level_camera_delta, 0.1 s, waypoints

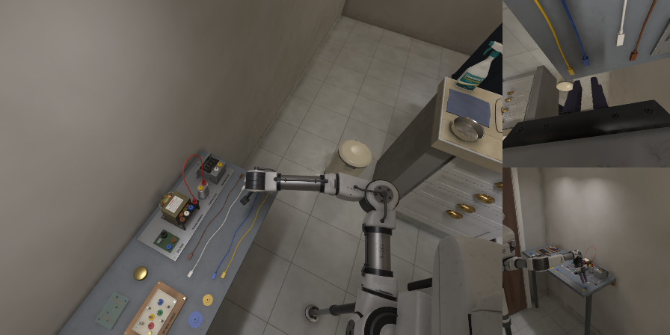R 115 892 502, 21 87 45, -89 -2 45, 18. Base. Camera 960, 6 84 54, 100 -7 0

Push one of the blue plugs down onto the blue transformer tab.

R500502500500500500500 B500500500
